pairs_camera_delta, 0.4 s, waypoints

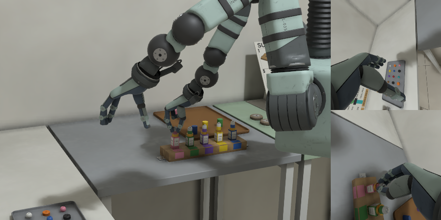R 29 58 1720, 0 96 28, -90 -13 42, 6, tips 13 28 104, 19 45 105, 5 48 105, -8 36 47. L -88 27 1270, 0 96 29, 92 11 -37, 81, tips 13 10 103, 18 -89 104, 3 -89 105, -11 -90 102. Base. Camera 1444, 0 -96 -29

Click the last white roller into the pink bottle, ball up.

R: position x=-1 y=+2 z=+1 grip=-6 thumb thumb_x=+1 thumb_y=+10 thumb_z=-3 index index_x=-1 index_y=-3 index_z=-1 middle middle_x=-1 middle_y=-7 middle_z=-3 ring ring_x=+0 ring_y=+0 ring_z=+0 | L: position x=+0 y=+0 z=+0 | base forward=+0 left=+0 turn_left=+0.0
